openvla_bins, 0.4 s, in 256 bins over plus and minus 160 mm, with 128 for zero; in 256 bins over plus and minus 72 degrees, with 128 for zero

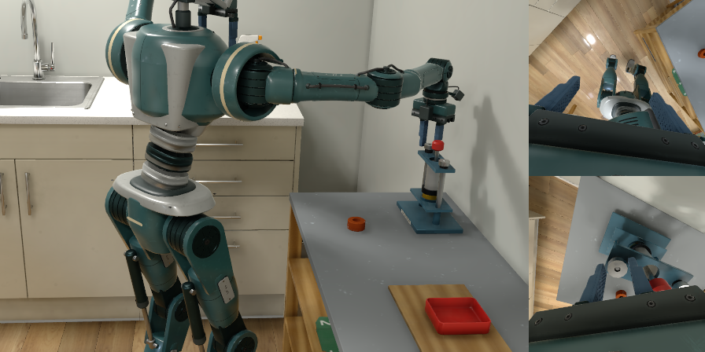R 463 -90 1976, -3 94 34, 67 28 -69, 36. L -132 -381 1986, -3 93 36, 72 27 -64, 110. Base. Camera 1626, 4 -93 -36

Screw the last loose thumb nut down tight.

128 128 128 128 130 129 0 128 128 128 128 128 128 255 128 128 128
